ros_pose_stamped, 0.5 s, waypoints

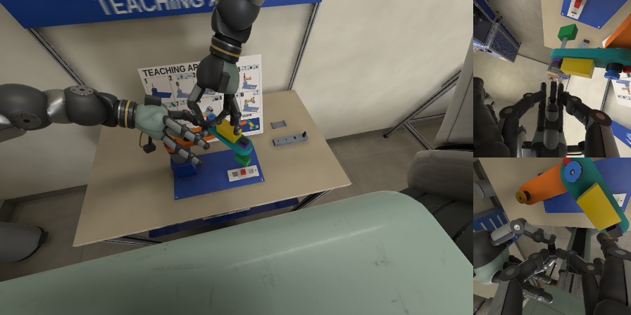R 422 -6 1173, -25 39 -89, -7 -92 -39, 7, tips 0 -13 145, 23 78 145, 0 11 146, -23 77 145. L 415 11 1156, -8 -90 -42, 97 2 -24, 20, tips 0 21 144, 23 -102 129, 0 -17 146, -23 -100 132. Base. Camera 120 -14 1488, 49 -11 -86, -22 -98 0
right_pose: {position: {x: 0.4215, y: -0.0059, z: 1.1725}, orientation: {x: -0.971, y: 0.012, z: 0.129, w: 0.202}}
right_gripper: {position: 0.0066}
right_thumb: {thumb_x: 0.0000, thumb_y: -0.0128, thumb_z: 0.1445}
right_index: {index_x: 0.0230, index_y: 0.0776, index_z: 0.1450}
right_middle: {middle_x: 0.0000, middle_y: 0.0115, middle_z: 0.1461}
right_ring: {ring_x: -0.0230, ring_y: 0.0772, ring_z: 0.1448}
left_pose: {position: {x: 0.4150, y: 0.0107, z: 1.1560}, orientation: {x: 0.540, y: 0.647, z: -0.443, w: 0.306}}
left_gripper: {position: 0.0204}
left_thumb: {thumb_x: 0.0000, thumb_y: 0.0209, thumb_z: 0.1441}
left_index: {index_x: 0.0230, index_y: -0.1016, index_z: 0.1294}
left_middle: {middle_x: 0.0000, middle_y: -0.0172, middle_z: 0.1458}
left_ring: {ring_x: -0.0230, ring_y: -0.0997, ring_z: 0.1318}
base: {forward: 0.0000, left: 0.0000, turn_left: 0.000}

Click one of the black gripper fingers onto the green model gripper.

right_pose: {position: {x: 0.4217, y: -0.0060, z: 1.1725}, orientation: {x: -0.971, y: 0.012, z: 0.129, w: 0.202}}
right_gripper: {position: 0.0000}
right_thumb: {thumb_x: 0.0000, thumb_y: -0.0030, thumb_z: 0.1404}
right_index: {index_x: 0.0230, index_y: 0.0777, index_z: 0.1449}
right_middle: {middle_x: 0.0000, middle_y: -0.0053, middle_z: 0.1383}
right_ring: {ring_x: -0.0230, ring_y: 0.0772, ring_z: 0.1447}
left_pose: {position: {x: 0.4150, y: 0.0107, z: 1.1554}, orientation: {x: 0.540, y: 0.647, z: -0.443, w: 0.306}}
left_gripper: {position: 0.0125}
left_thumb: {thumb_x: 0.0000, thumb_y: 0.0160, thumb_z: 0.1450}
left_index: {index_x: 0.0230, index_y: -0.1030, index_z: 0.1294}
left_middle: {middle_x: 0.0000, middle_y: -0.0131, middle_z: 0.1466}
left_ring: {ring_x: -0.0230, ring_y: -0.1035, ring_z: 0.1291}
